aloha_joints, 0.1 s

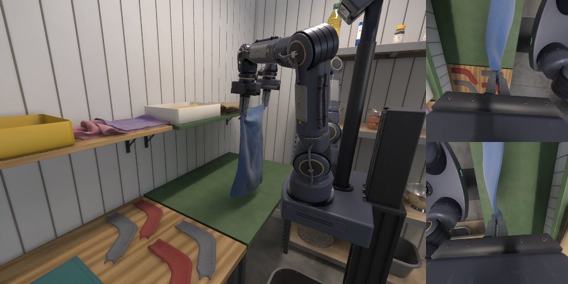R joints -3 8 42 90 -21 93 -46, 348 -89 498, 7 4 -100, 100 -1 7, 3. L joints 10 3 44 94 -21 91 -56, 350 141 480, 7 -1 -100, -100 2 -7, 5. Torso joints 590. Base. Camera -36 909 585, 55 -79 -27, -82 -58 1
[0.171, 0.055, 0.773, 1.648, -0.361, 1.593, -0.980, 0.04, -0.046, 0.146, 0.727, 1.564, -0.366, 1.632, -0.797, 0.03, 0.590, 0.000, 0.000, 0.000]

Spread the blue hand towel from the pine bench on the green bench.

[0.170, 0.053, 0.772, 1.660, -0.359, 1.586, -0.962, 0.00, -0.081, 0.170, 0.736, 1.524, -0.410, 1.694, -0.771, 0.02, 0.590, 0.000, 0.000, 0.000]
